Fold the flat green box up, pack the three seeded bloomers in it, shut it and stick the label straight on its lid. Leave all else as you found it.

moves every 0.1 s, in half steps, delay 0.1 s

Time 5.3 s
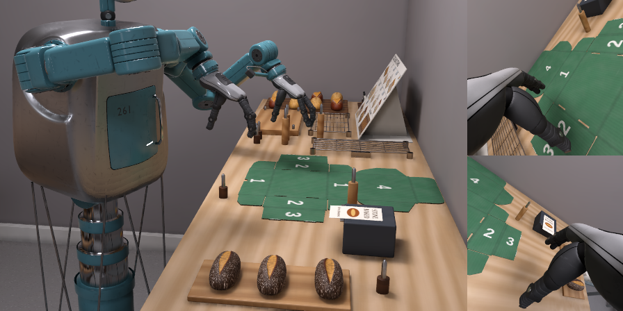C517 R497594622500600500587500451096t515488623i521606624m504606625e451541566 L542611715500600500413500549096t515512623i521394624m504394625e475600768

hold
L501500498
L501502492497504501500
L506506481497508503500e510506492
L510510467494512504500e519510482
L513514453489518504500e524512476
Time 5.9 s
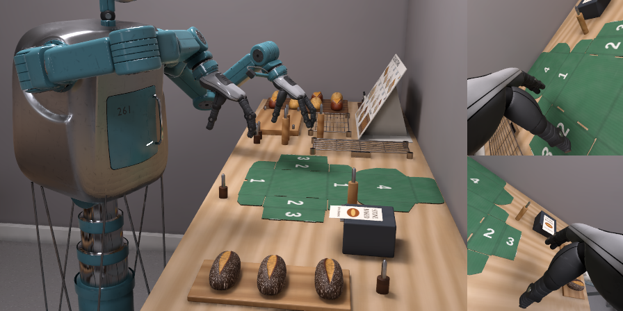C517 R497594622500600500587500451096t515488623i521606624m504606625e451541566 L543612712499600498415500553096t515512623i521394624m504394625e477601766

L514514440488524503500e530512472
L517514429488528503500e538512465
L518512416486532502500e544510456
L517508404486536502500
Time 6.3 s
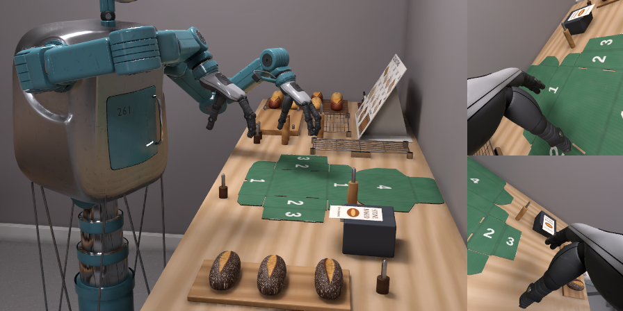C517 R497594622500600500587500451096t515488623i521606624m504606625e451540566 L546615698494599490426502567096t515512623i521394624m504394625e485603758

L516504397485538500500
L516500393486540498500e555494446
L516494393486540496500e558486445
L514490397489538495500e558478445
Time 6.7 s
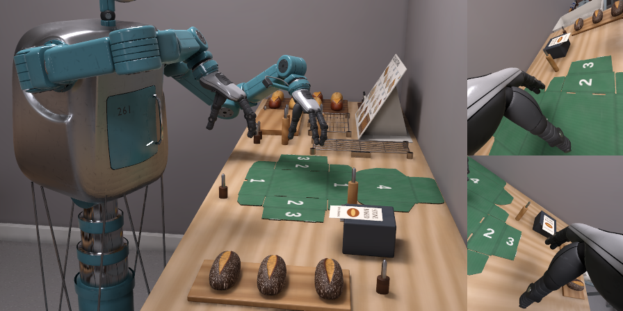C517 R497594622500600500587500451096t515488623i521606624m504606625e451540566 L550615676491598483449510585096t515512623i521394624m504394625e498602747

L512488400493536492500e555474446
L511484408494534489500e552466449
L511482417494530489500e546462453
L513482429497526488500e541460457
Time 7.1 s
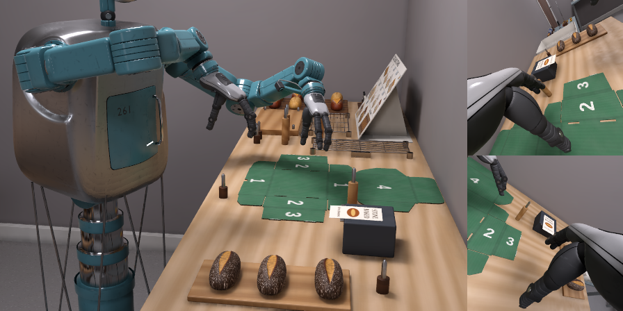C517 R497594622500600500587500451096t515488623i521606624m504606625e451540566 L552612655491598481473516595096t515512623i521394624m504394625e509595736

L514484440500522487500e536460464
L515484452501518487500e529462469
L515484463500514489500e523466473
L512488473500510491500e517472481
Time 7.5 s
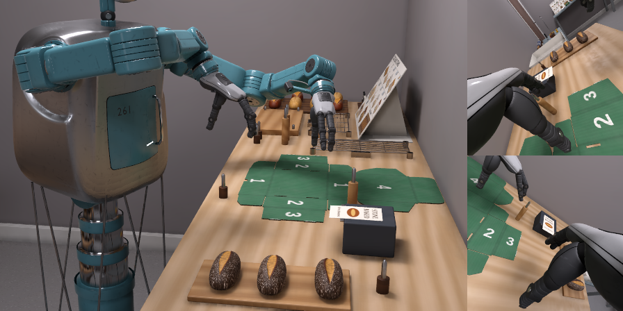C517 R497594622500600500587500451096t515488623i521606624m504606625e451541566 L556609643497598482490518598096t515512623i521394624m504394625e516587728

L510492483501506494500e512478488
L507494490502504496500e508486493
L502496496501502498500
hold
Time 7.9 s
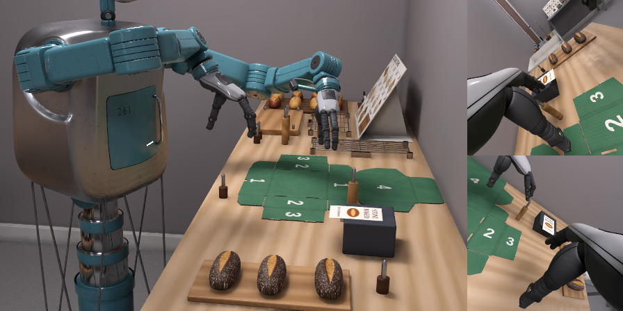C517 R497594622500600500587500451096t515488623i521606624m504606625e451541566 L558607640500599483495517598096t515512623i521394624m504394625e518583726

L500500500
hold
hold
B500504506
B501512519
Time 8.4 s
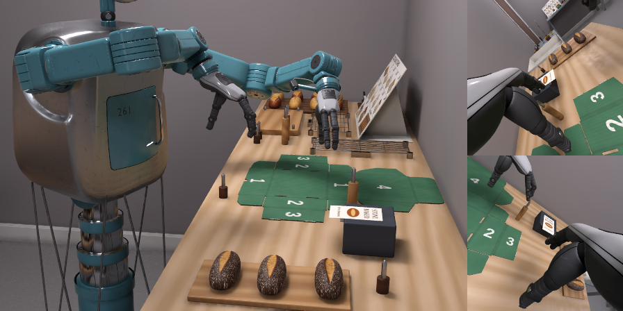C517 R498594622500600500587500451096t515488623i521606624m504606625e452541566 L558607640501599483495517598096t515512623i521394624m504394625e518583727

B501523535
B501532549
B501539559
B501542564
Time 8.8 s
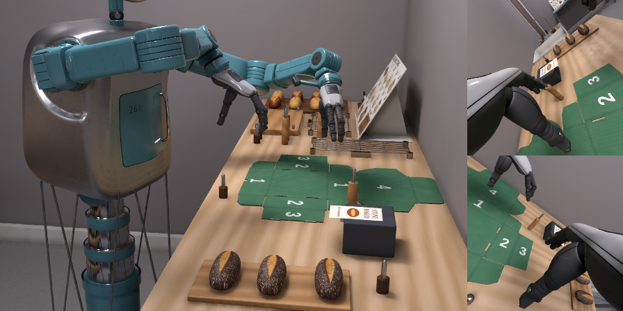C517 R508594644500600500592500462096t515488623i521606624m504606625e472541586 L566607669503599483483517597096t515512623i521394624m504394625e515583754

B500541564
B500537559
B501531550
B501523537
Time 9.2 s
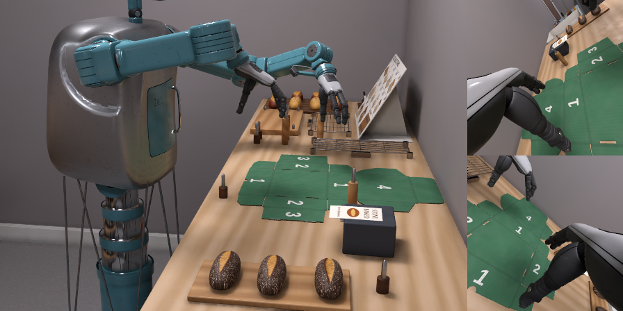C517 R519594680500600500598500480096t515488623i521606624m504606625e494541614 L571607715506598484465517592096t515512623i521394624m504394625e505583788

B501513520
hold
hold
hold
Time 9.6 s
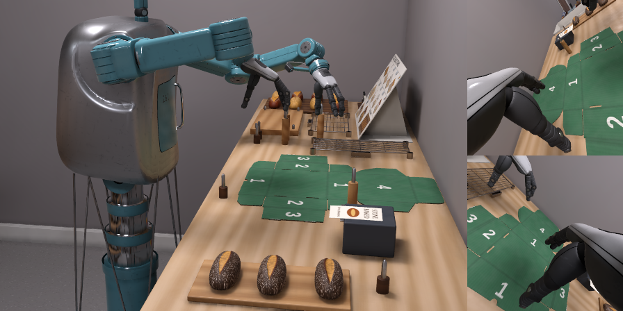C517 R521594690500600500599500485096t515488623i521606624m504606625e498541620 L571607728507598484460517590096t515512623i521394624m504394625e502583794

hold
hold
hold
hold
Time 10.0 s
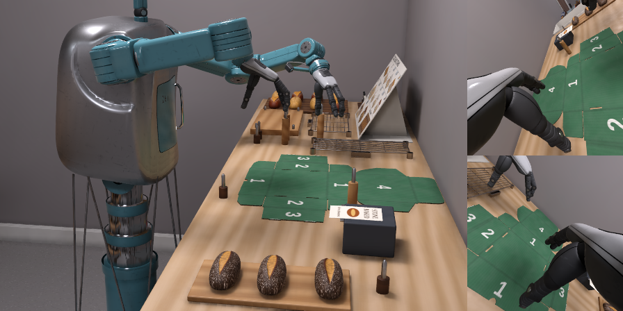C517 R521594689500600500599500485096t515488623i521606624m504606625e497541620 L571607727507599484461517590096t515512623i521394624m504394625e502583794

hold
R497504503503500503500
R491508509509502509500
R484514515516504514500e501510494
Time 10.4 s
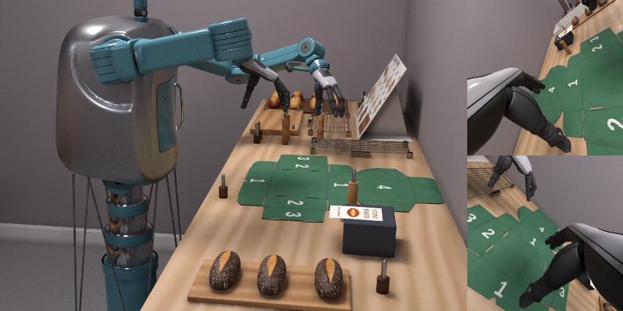C517 R520595690498600502599502485096t515488623i521606624m504606625e498542619 L571607728507599484460517590096t515512623i521394624m504394625e502583794

R475518522521506521500e500510491
R466520531529508528500e500520485
R460518539536510536500e499522482
R453514545542514543500e499530478
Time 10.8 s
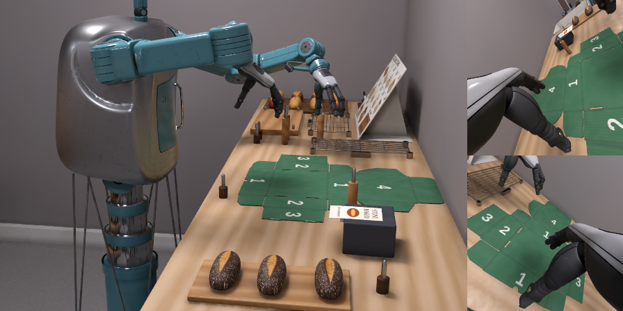C517 R513598696481596520596522482096t515488623i521606624m504606625e498545617 L571607728507599484460517590096t515512623i521394624m504394625e502583794

R448504551548520550500e498536475
R446492557555524558500e495540472
R449474560559530564500e494542471
R457456560563536570500e491546472
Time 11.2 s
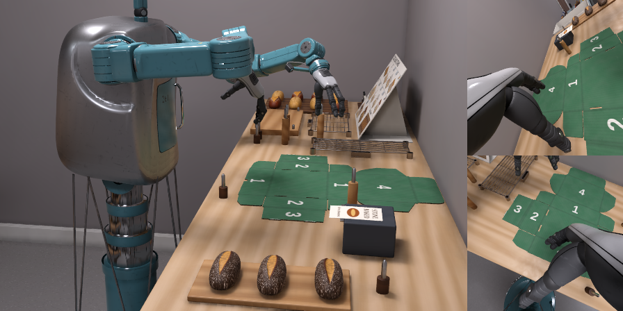C517 R501597709454569557576563485096t515488623i521606624m504606625e497553612 L571607728507599484461517590096t515512623i521394624m504394625e502583794

R472436557566542578500e488548468
R491418549566548587500e485552469
R519404535566554596500e482556468
R552396517568558601500e478556466
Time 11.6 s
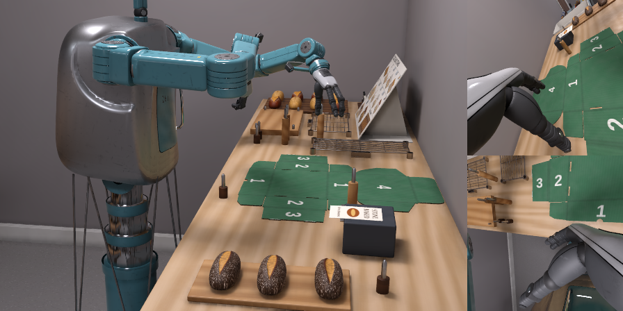C517 R497580722457504590523597507096t515488623i521606624m504606625e494564606 L571607728507599484460517590096t515512623i521394624m504394625e502583794

R585400492568562608500e474558466
R618414463568564612500e468558464
R647436433570566617500e465556466
R667468402570568617500e464552468
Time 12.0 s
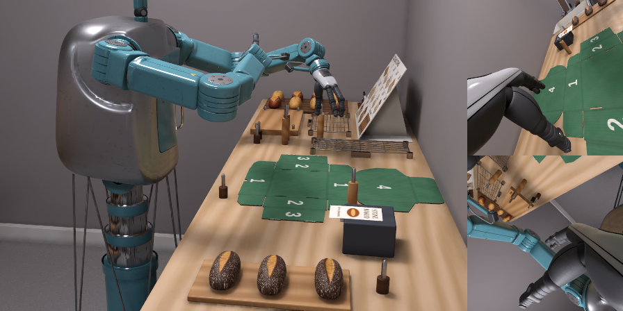C517 R520557718523448583464574556096t515488623i521606624m504606625e488575598 L571607728507599484460517590096t515512623i521394624m504394625e502583794

R673504376567570614500
R665540360562570610500
R644568352557568601500e470532480
R620588352548566592500e474526484
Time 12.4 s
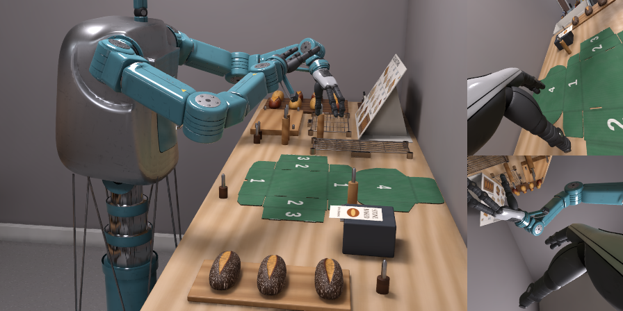C517 R558561690591472529471504595096t515488623i521606624m504606625e481583592 L571607727507599484460517590096t515512623i521394624m504394625e502583794

R593600358540560586500e480520486
R564606369532554580500e483514488
R538604383527548576500e487508490
R517598400525540571500e488506492
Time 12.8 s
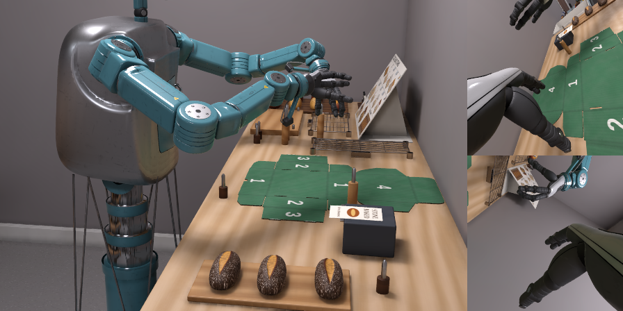C517 R576585659594531487521474594096t515488623i521606624m504606625e477586590 L571607727507599484460517590096t515512623i521394624m504394625e502583794

R499590416522532567500e492504494
R483578431521526565500e494502495
R474562446521518560500e494498493
R468546459524512555500e494498493
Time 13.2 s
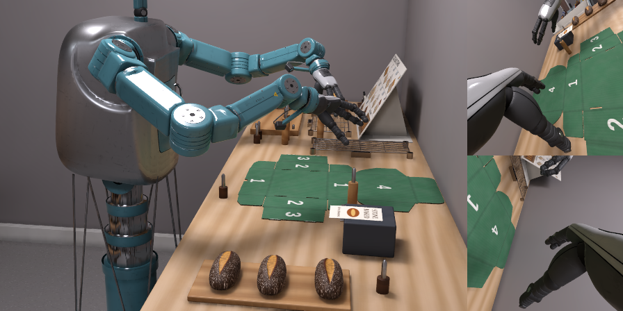C517 R574605641564574478554478581096t515488623i521606624m504606625e475587588 L571607727507599484460517590096t515512623i521394624m504394625e502583794

R466530469524508548500e496498494
R464518477523504541500e496496494
R467506485524502535500e496496494
R470496489524500530500e497496497
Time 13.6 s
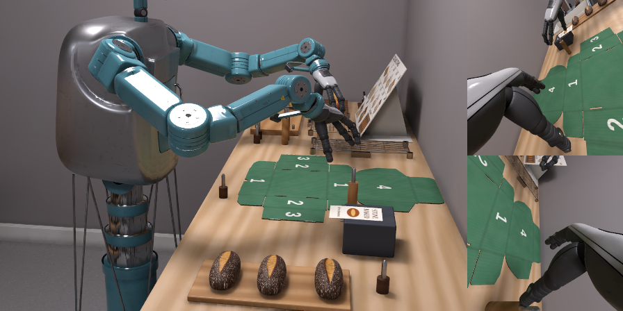C517 R565612635534593490564485575096t515488623i521606624m504606625e474586587 L571607727507599484461517590096t515512623i521394624m504394625e502583794

R475490493522496525500
R477486496520496520500
R481484498517496516500
R486486498515496511500
